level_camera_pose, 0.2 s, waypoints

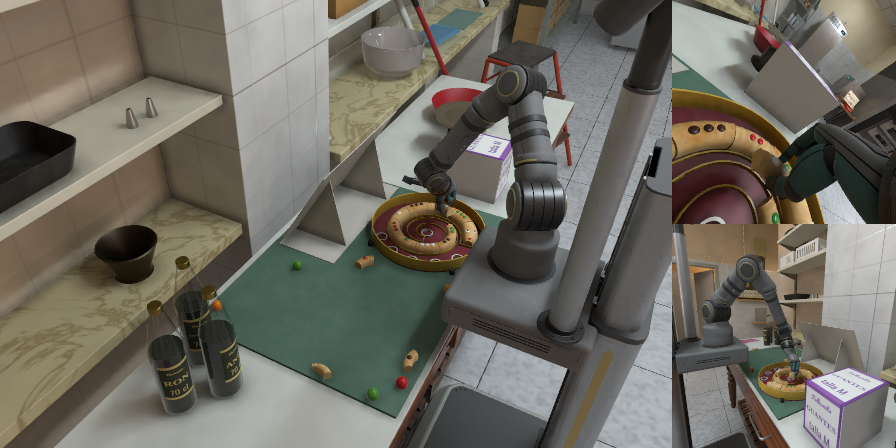R 308 969 1340, 6 100 6, 68 -9 72, 9, tips 13 24 104, 13 53 105, 6 38 53. Base. Camera 1045, 0 61 79, 100 0 0
R577742585506600506568491572009t500500500i500500500m500500500 B500500500

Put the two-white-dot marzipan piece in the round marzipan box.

R577746585505600506568492573000t501512496i502488496m500500501 B500499500
